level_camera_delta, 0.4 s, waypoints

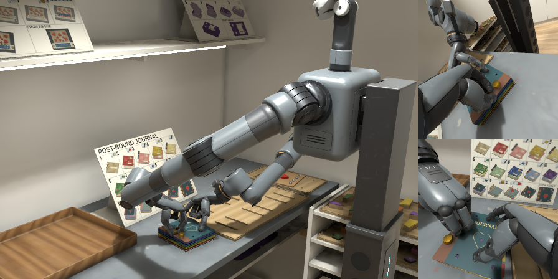R -36 760 1618, -37 85 -37, -65 4 75, 55, tips 20 -2 123, 28 95 125, 6 44 74, -13 41 65. L -94 758 1555, 6 100 3, -90 7 -43, 6, tips 24 -37 121, 25 -59 122, 6 -62 122, -13 -42 57. Base. Camera 806, 1 27 96, 100 -3 0

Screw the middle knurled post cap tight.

R499508501501500499497t496502500i500498500m500500500r500500500 L499509498499516501505t498503500i500497501m500497501r500501501 B500500500
